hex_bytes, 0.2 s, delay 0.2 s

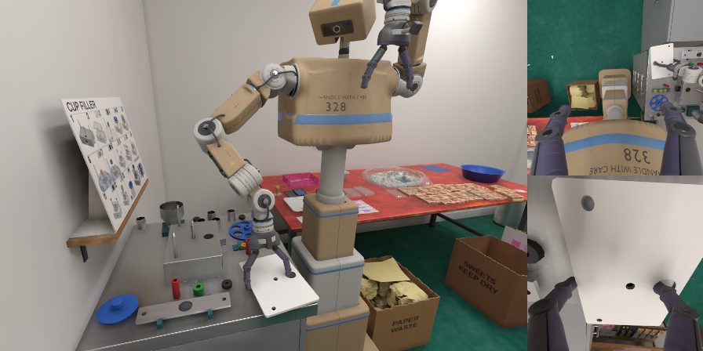R 15 514 626, 10 97 -24, 93 0 38, 108, tips 0 -62 147, 0 62 147. L 349 -30 771, 0 100 0, -97 0 -25, 126, tips 0 75 146, 0 -74 147. Base. Camera 1409, 0 30 95, 100 0 0

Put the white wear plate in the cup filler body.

7E97F5785800800800468800800800800800800800800800800800800000800800800800800800800800800
